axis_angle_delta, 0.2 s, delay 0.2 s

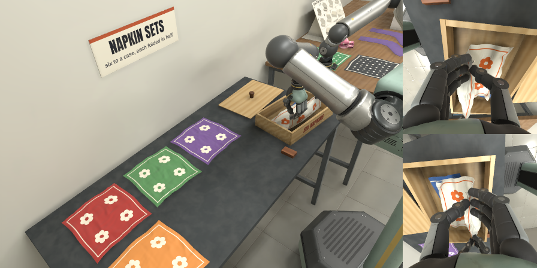R 455 -118 138, 1 0 -100, -100 0 -1, 0, tips 0 -9 144, 23 6 146, 0 8 146, -23 6 145. L 457 68 114, 1 -1 -100, 100 1 1, 0, tips 0 8 144, 23 -6 146, 0 -10 146, -23 -6 145. Base. Camera -154 1029 934, 63 -44 -64, -63 -77 -9

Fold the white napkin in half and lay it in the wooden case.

right position: 2.4 0.0 -2.0; rotation: -0.08 -1.00 0.00 2.3; thumb: 0.0 0.5 -0.1; index: 0.0 -0.1 0.0; middle: 0.0 -0.5 -0.2; ring: 0.0 0.0 0.0
left position: 2.2 0.1 -1.5; rotation: -0.06 -1.00 -0.03 2.3; thumb: 0.0 -0.3 -0.1; index: 0.0 0.0 0.0; middle: 0.0 0.9 -0.4; ring: 0.0 0.0 0.0
base: 0.0 0.0 0.0
